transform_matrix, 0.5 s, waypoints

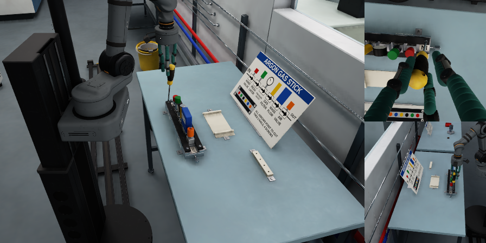R 307 346 217, 0 1 -100, -88 47 0, 37. Base. Camera 384 -911 846, -1 81 -59, 100 1 0
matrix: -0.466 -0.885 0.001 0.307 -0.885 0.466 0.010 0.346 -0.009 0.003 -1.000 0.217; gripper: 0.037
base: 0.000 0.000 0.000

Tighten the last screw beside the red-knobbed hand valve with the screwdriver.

matrix: -0.697 -0.717 0.004 0.307 -0.717 0.697 0.008 0.345 -0.008 0.003 -1.000 0.213; gripper: 0.028
